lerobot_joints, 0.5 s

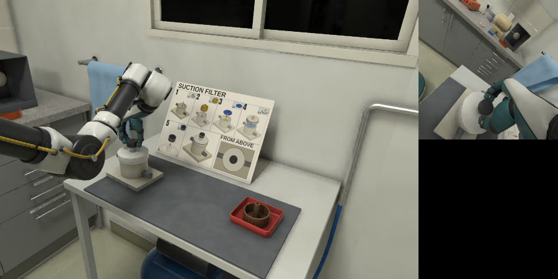R joints 44 14 74 48 -103 -61, 573 -242 145, 1 0 -100, 34 94 0, 40, tips 15 19 124, 24 74 125, 6 74 125, -10 40 66, -22 40 59. Torso joints 456. Base. Camera -233 -650 568, 89 17 -42, 21 -98 4
{"j1.pos": 44.1, "j2.pos": 14.2, "j3.pos": 73.5, "j4.pos": 47.9, "j5.pos": -103.1, "j6.pos": -61.4, "grip.pos": 41, "thumb_x.pos": 14.5, "thumb_y.pos": 19.4, "thumb_z.pos": 124.5, "index_x.pos": 23.8, "index_y.pos": 74.0, "index_z.pos": 125.3, "middle_x.pos": 6.3, "middle_y.pos": 74.4, "middle_z.pos": 125.4, "ring_x.pos": -9.8, "ring_y.pos": 40.4, "ring_z.pos": 65.9, "little_x.pos": -21.5, "little_y.pos": 39.5, "little_z.pos": 59.2, "t1.pos": 456.2, "forward.pos": 0.0, "left.pos": 0.0, "turn_left.pos": 0.0}

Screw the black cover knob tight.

{"j1.pos": 44.1, "j2.pos": 14.3, "j3.pos": 73.4, "j4.pos": 47.9, "j5.pos": -103.0, "j6.pos": -61.0, "grip.pos": 31, "thumb_x.pos": 14.5, "thumb_y.pos": 24.4, "thumb_z.pos": 124.5, "index_x.pos": 23.8, "index_y.pos": 69.0, "index_z.pos": 125.3, "middle_x.pos": 6.3, "middle_y.pos": 69.4, "middle_z.pos": 125.4, "ring_x.pos": -9.9, "ring_y.pos": 40.4, "ring_z.pos": 66.0, "little_x.pos": -21.3, "little_y.pos": 39.5, "little_z.pos": 58.6, "t1.pos": 456.2, "forward.pos": 0.0, "left.pos": 0.0, "turn_left.pos": 0.0}
